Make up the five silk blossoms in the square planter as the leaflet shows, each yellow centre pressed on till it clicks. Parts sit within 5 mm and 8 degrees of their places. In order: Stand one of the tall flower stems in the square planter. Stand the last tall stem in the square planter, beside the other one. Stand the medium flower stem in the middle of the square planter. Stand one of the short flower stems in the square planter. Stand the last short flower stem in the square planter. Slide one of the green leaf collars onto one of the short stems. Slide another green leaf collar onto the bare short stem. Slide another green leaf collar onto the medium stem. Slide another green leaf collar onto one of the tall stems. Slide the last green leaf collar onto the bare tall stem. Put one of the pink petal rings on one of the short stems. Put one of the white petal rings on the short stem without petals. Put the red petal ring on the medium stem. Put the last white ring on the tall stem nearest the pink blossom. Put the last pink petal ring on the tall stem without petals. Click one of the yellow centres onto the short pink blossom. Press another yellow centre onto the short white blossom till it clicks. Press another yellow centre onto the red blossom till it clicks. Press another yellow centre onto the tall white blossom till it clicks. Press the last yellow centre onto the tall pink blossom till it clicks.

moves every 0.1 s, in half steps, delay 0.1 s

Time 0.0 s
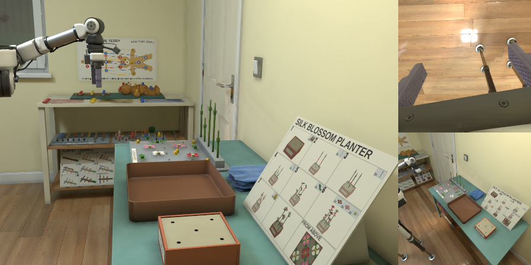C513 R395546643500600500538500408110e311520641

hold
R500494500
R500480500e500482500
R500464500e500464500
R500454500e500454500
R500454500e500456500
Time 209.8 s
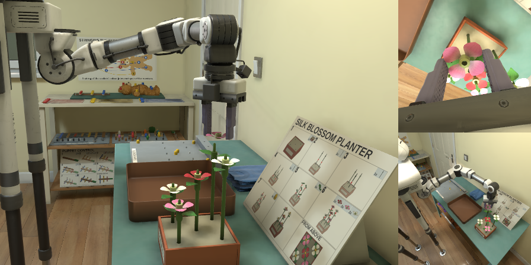C513 R511552463501600501583500445047e480495547

hold
R495502491
R493502481
R492502475
R492502475
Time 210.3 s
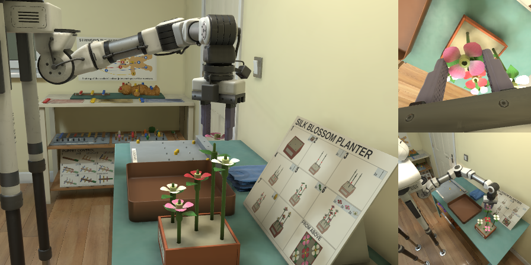C513 R511552461501600501583500444047e480495545

R493502483
R495502491
R498504496
R499506498
R500510500
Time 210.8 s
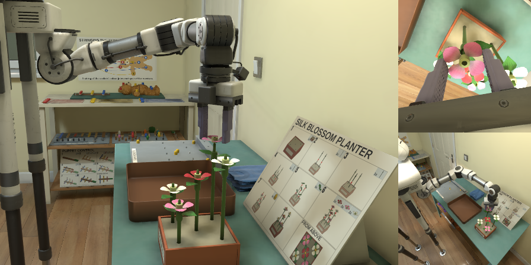C513 R509553457501600501583500444047e480495542

R500510500
R500506500
R500502500
hold
hold
R500506500
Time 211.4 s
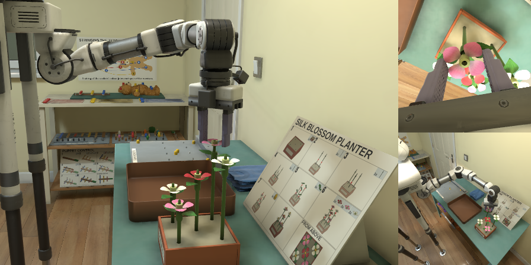C513 R509555457501600501583500444047e481496542

R500512500
R500516500
R500516500500500500514
R500514500500500500508
R500508500
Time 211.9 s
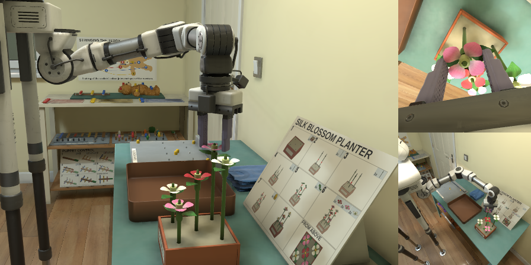C513 R509558457501600501583500444047e481498542

R500504500
hold
hold
hold
hold
hold
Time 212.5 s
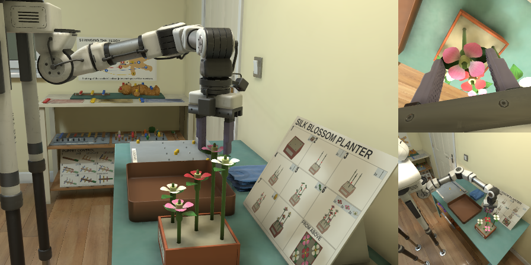C513 R509559457501600501583500444055e481498542

R500480500
R501462502
R499458512500502500500
R500466527500504500500
R502480555500508500500
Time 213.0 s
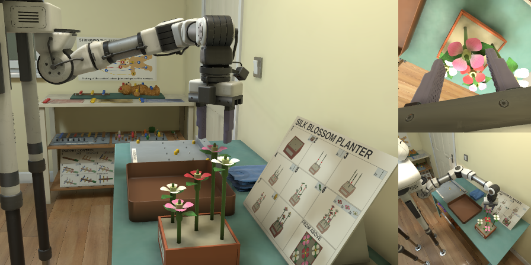C513 R509552459501600501582500443055e480495543

R504498581500512500500
R503512597501514502500
R502520603501516502500
R501526606501516502500
R502530607501516502500
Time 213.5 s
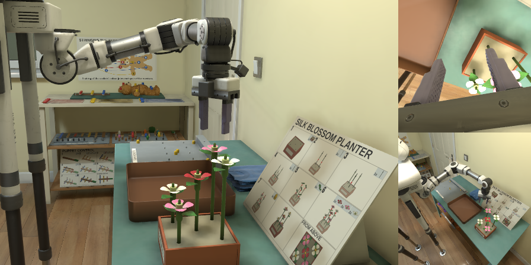C513 R510553482501600501575500434055e478494564

R503532605500516500500
R503532605500516500500
R502534603501516502500
R502534603501516502465
R502536603501516502500
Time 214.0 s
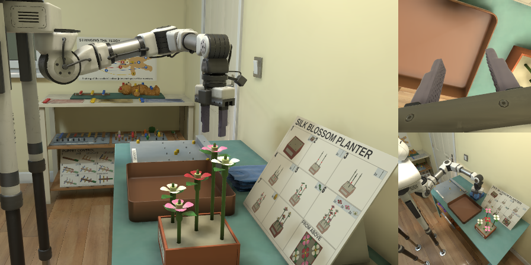C513 R511562511501600500564500423055e471499589

R502538603501514502500
R502538603500514500500
R502538603500516500500
R499540602500516500500
R499540602501516502500
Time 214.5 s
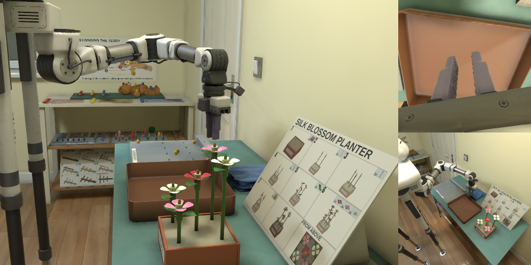C513 R511572539500600500552500414020e458505608

R501540601503516501500
R501540601502516499500
R501542601500516500500
R499542602500516500500
R498542600500514500500
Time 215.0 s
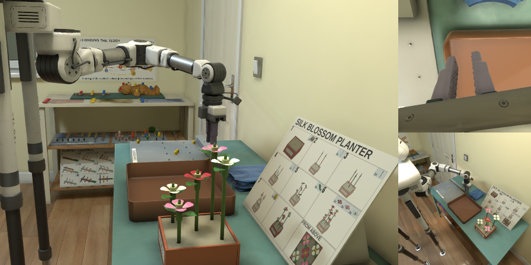C513 R511584566500600500538500408020e443511621

R497544598500514500500
R498544600500516500500
R497544598500516500500
R496544592502514499500
R495540581502512499500
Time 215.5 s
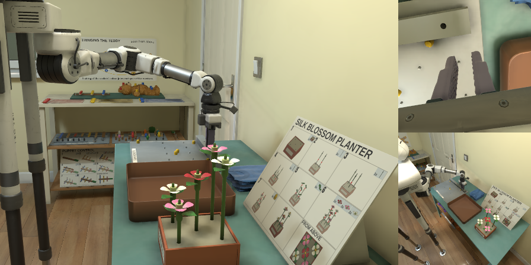C513 R510596593500600499524499403020e431517629

R496530561
R498520539501502502500
R499510521
R499504507
hold
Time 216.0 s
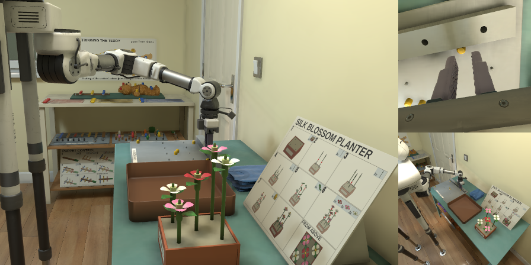C513 R510602605499600500520500402020e427521631

hold
hold
R498506501
R496516502499500498500
R496526505
R496530505502500499500
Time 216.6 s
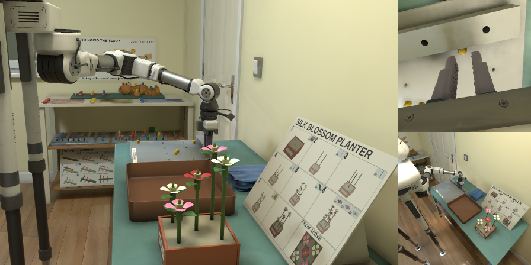C513 R509604605500600499520499402020e426522631

R496530502
R497526499
R498518501
R500512500500500500487
R500508500
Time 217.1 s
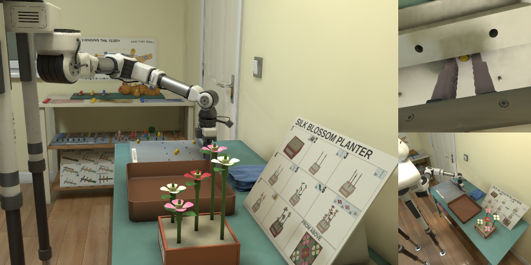C513 R509611606500600500520500402020e426525631

hold
hold
hold
hold
hold
R502488499
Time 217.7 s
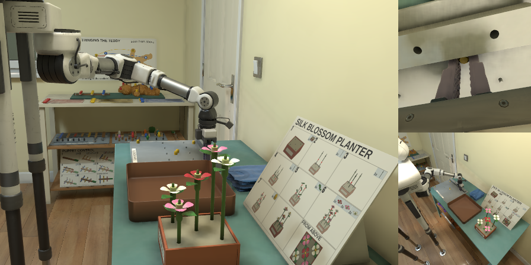C513 R509612606500600500520500402013e426526631

R502476499
R499460494
R497450490
R500454487
R500468487
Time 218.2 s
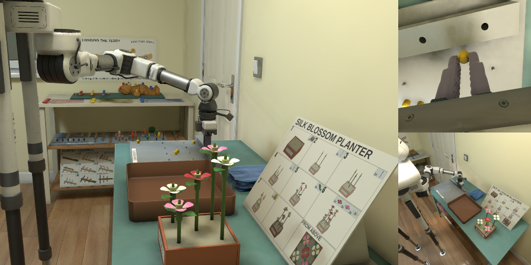C513 R508602604501600500520500402013e425521631

R500482491
Re498506501
hold
hold
hold
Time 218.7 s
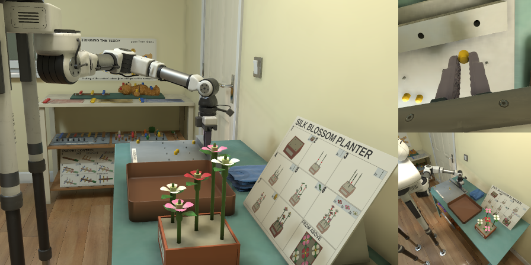C513 R508599603500600500520500402013e425520631

hold
R498494483
R494486463500498500500
R491476439500496500500
R485470420500496500500
R483466407498496501500
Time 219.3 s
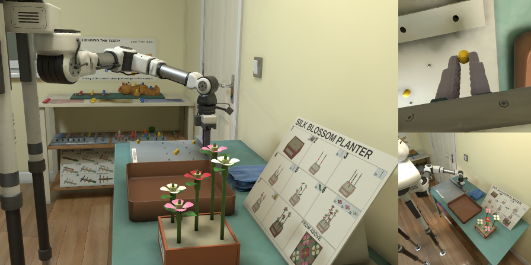C513 R507595593501600500522500402013e426518631

R480466402498494501500
R479466398498494501500
R479466398500494500500
R479468398500494500500
R479470398498494501500
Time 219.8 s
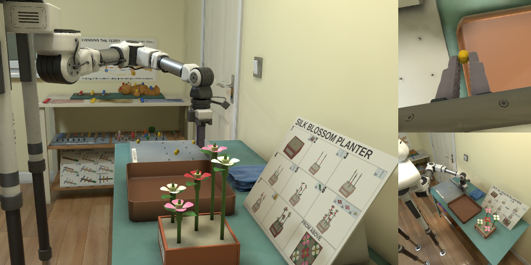C513 R501586566501600501527500404013e434512627

R479470398498494501500
R479472398498494501500
R479472398500494500500
R479472398500494500500
R480472397498494501500
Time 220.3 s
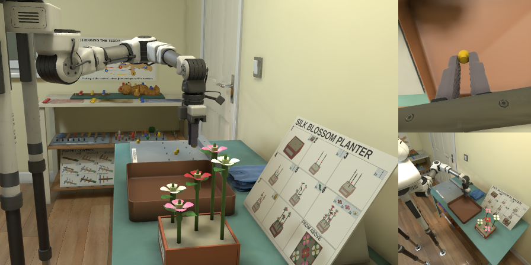C513 R495578539500600501533500406013e449507617

R479476398498494501500
R480476397500494500500e561494435
R479476396500494500500
R481478395498494501500
R484478396498494501500
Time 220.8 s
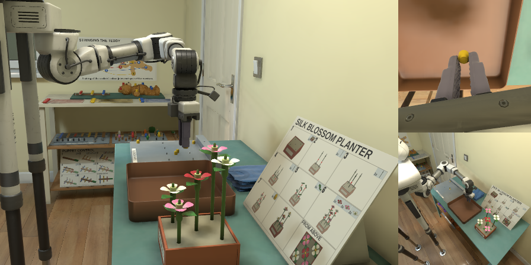C513 R490571511500600501538501408013e465504599

R484478396500494500500
R484480396499494498500
R486482395
R487484394498496501500
R489486393498494501500
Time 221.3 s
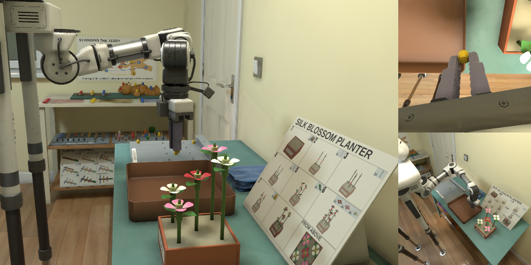C513 R485566482500600500543500410013e477501574

R491490392499492498500
R494492393499494498500
R498494393500494500500
R505500393498494501500
R511508395497494499500
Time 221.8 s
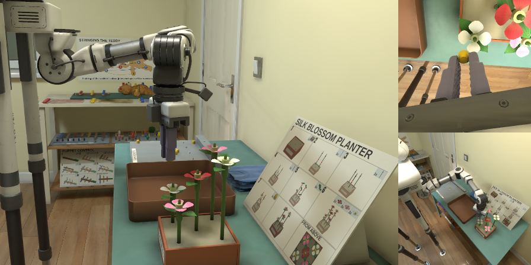C513 R484563453499600501549501413013e482500545

R521516406
R527520418499496498500
R527520443
R521518467
R515510485
